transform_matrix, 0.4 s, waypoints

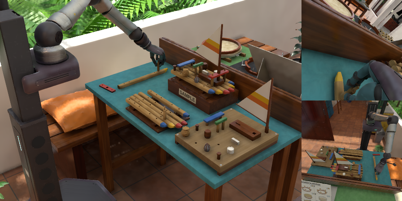R 719 115 66, 4 -2 -100, 86 -50 5, 4, tips 15 36 124, 24 53 126, 7 57 125, -10 43 56, -22 42 51. Base. Camera -476 -1471 986, 50 70 -50, 80 -59 -3
matrix: 0.501 0.864 0.044 0.719 0.865 -0.501 -0.023 0.115 0.003 0.050 -0.999 0.066; gripper: 0.004; thumb: 0.015 0.036 0.124; index: 0.024 0.053 0.126; middle: 0.007 0.057 0.125; ring: -0.010 0.043 0.056; little: -0.022 0.042 0.051
base: 0.000 0.000 0.000

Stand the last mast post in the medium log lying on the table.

matrix: 0.500 0.865 0.026 0.718 0.866 -0.500 -0.022 0.115 -0.006 0.033 -0.999 0.057; gripper: 0.000; thumb: 0.016 0.053 0.119; index: 0.022 0.046 0.123; middle: 0.006 0.047 0.121; ring: -0.011 0.042 0.056; little: -0.021 0.042 0.050
